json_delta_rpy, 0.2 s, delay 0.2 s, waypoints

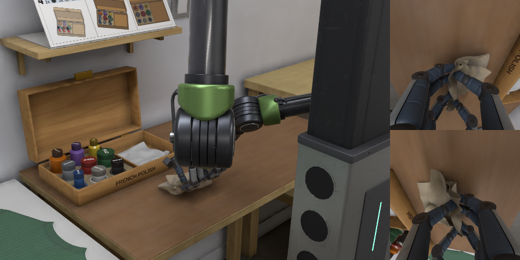R 346 -18 868, 19 13 -97, -98 -6 -20, 0, tips 0 -5 142, 12 6 145, -12 7 145. L 341 61 868, 21 -11 -97, 98 7 20, 0, tips 0 5 141, 12 -8 145, -12 -9 145. Base. Camera -586 820 1527, 70 -60 -39, -65 -76 1

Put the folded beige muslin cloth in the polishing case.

{"right": {"position": {"x": -20.7, "y": -2.3, "z": -19.9}, "rotation": {"roll": -0.3, "pitch": 5.5, "yaw": 0.0}, "thumb": {"thumb_x": 0.0, "thumb_y": 20.7, "thumb_z": -12.8}, "index": {"index_x": 0.0, "index_y": -19.5, "index_z": -10.1}, "middle": {"middle_x": 0.0, "middle_y": -19.0, "middle_z": -9.9}}, "left": {"position": {"x": -20.9, "y": -0.6, "z": -20.8}, "rotation": {"roll": -0.3, "pitch": 5.5, "yaw": 0.0}, "thumb": {"thumb_x": 0.0, "thumb_y": -18.2, "thumb_z": -10.6}, "index": {"index_x": 0.0, "index_y": 17.5, "index_z": -8.4}, "middle": {"middle_x": 0.0, "middle_y": 18.8, "middle_z": -9.2}}, "base": {"forward": 0.0, "left": 0.3, "turn_left": 0.0}}
